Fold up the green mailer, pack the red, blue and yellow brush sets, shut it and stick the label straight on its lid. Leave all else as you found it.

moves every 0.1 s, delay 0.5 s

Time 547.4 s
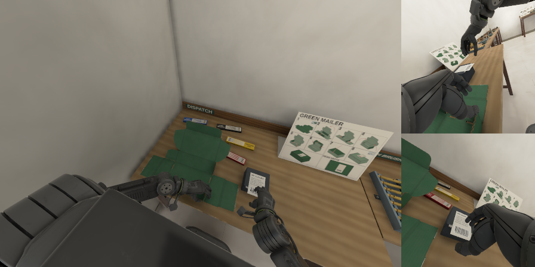C550 R561650290495596528559480579046t513510604i518569606m504569605r490569602l477571592e588618193 L509661292533592478408526470030t513482604i518439605m503440605r490439602l477438592e409610263 E524549

hold
hold
hold
hold
R477503501500496502500t500502500i500498500m500498500r500498500l500498500 L488499517498494504500t500502500i500498500m500497500r500498500l500498500
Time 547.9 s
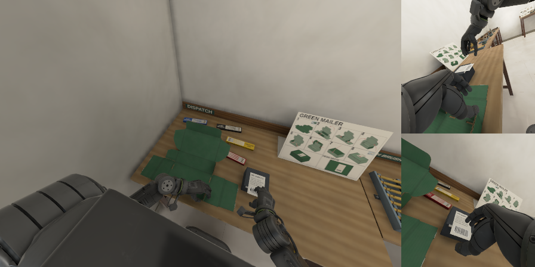C550 R561650290495596528559480578046t513510604i518569606m504569605r490569602l477571592e587618193 L508661292533592478408526470030t513482604i518439605m503440605r490439602l477438592e419617247 E524549

R454506504501492503500t500505500i500495500m500495500r500495500l500495500 L475498535497488508500t500507500i500493500m500492500r500492500l501494500e498501509
R435508506501489505500t500505500l500495500 L464498550495483511500t500507500i500493500m500492500e497501514
R428509507501488505500t500505500i500494500m500495500r500495500l500495500 L459498555495481512500t500506500l500495500e498501518
R426509507501488506500t500504500m500496500r500496500l500496500 L458498557495481512500l500496500e498501522
R426509506501488506500t500504500i500496499m500499500 L459498557495480512500
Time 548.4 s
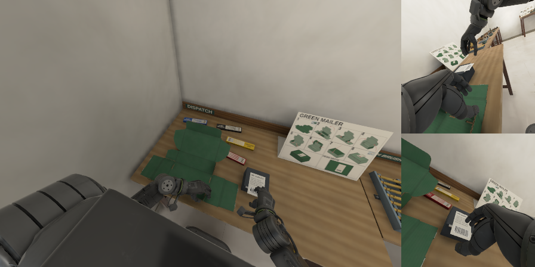C550 R561650290495596528559480579046t513510604i518569606m504569605r490569602l477570592e588618193 L508661292533592478408526470030t513482604i518439605m503440605r490439602l477438592e420618246 E524549

R426509506501487506500t501516497i499490498m500496499l500499500 L459497557495480513500
R425509506501487506500t500502500i500498500m500499500e464510520 L459497557495480513500
R425509506501487506500t500498500i500502500e465508522 L459497558495480513500
R426510506501487506500e465507522 L460497558495480513500
R430512507501488506500i500503500e466505522 L460497558495480513500e494491543
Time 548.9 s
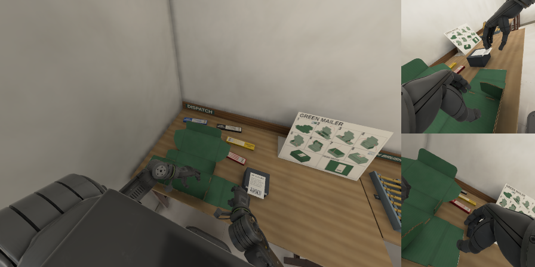C550 R536654292485595528548482586033t513516604i518562606m504562605r490562602l477563592e576624197 L494660312524595479415510449045t513490604i518432605m503431605r490431602l477430592e419618251 E524549

R436516507501489506500 L461497554495481513500e493488543
R451527509 L472497539497486509500e494489532
R467537510500495503500 L484498522
R482541510
R490538508
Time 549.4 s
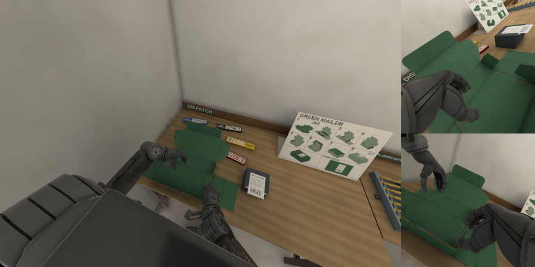C550 R503658296473593525532484593030t513518604i518560605m504560605r490561602l477563592e559628207 L477660337513596476434490426046t513490604i518432605m503431605r490431602l477429592e419617267 E524549

R495526505 L500499499500500501500
hold
hold
R501502499
hold
